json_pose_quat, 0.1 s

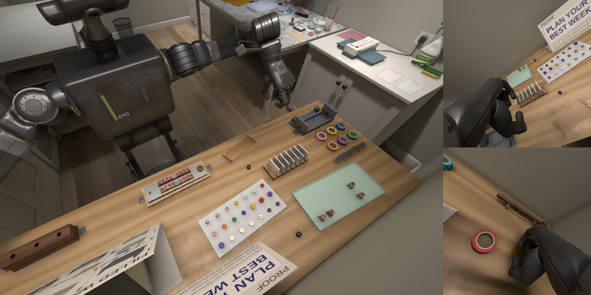R 513 -678 -2, 0 0 -100, 98 -22 0, 11, tips 17 28 106, 18 64 108, 6 44 70, -10 40 63, -21 39 56. L 322 397 241, 0 0 -100, -100 0 0, 17, tips 17 -24 107, 17 -69 107, 6 -44 74, -10 -40 66, -21 -39 59. Base. Camera 661 -32 694, -49 33 -81, 55 84 0
{"right": {"position": [0.513, -0.678, -0.002], "rotation": [0.001, -0.780, -0.625, -0.002], "gripper": 0.011, "thumb": [0.017, 0.028, 0.106], "index": [0.018, 0.064, 0.108], "middle": [0.006, 0.044, 0.070], "ring": [-0.010, 0.040, 0.063], "little": [-0.021, 0.039, 0.056]}, "left": {"position": [0.322, 0.397, 0.241], "rotation": [0.001, -0.707, 0.708, -0.002], "gripper": 0.017, "thumb": [0.017, -0.024, 0.107], "index": [0.017, -0.069, 0.107], "middle": [0.006, -0.044, 0.074], "ring": [-0.010, -0.040, 0.066], "little": [-0.021, -0.039, 0.059]}, "base": [0.000, 0.000, 0.000]}

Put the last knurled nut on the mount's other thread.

{"right": {"position": [0.511, -0.678, 0.020], "rotation": [0.001, -0.778, -0.629, -0.002], "gripper": 0.000, "thumb": [0.017, 0.030, 0.105], "index": [0.019, 0.059, 0.106], "middle": [0.006, 0.044, 0.067], "ring": [-0.010, 0.040, 0.060], "little": [-0.020, 0.040, 0.054]}, "left": {"position": [0.321, 0.398, 0.241], "rotation": [0.001, -0.707, 0.708, -0.003], "gripper": 0.018, "thumb": [0.016, -0.024, 0.107], "middle": [0.006, -0.044, 0.073], "ring": [-0.010, -0.040, 0.065]}}
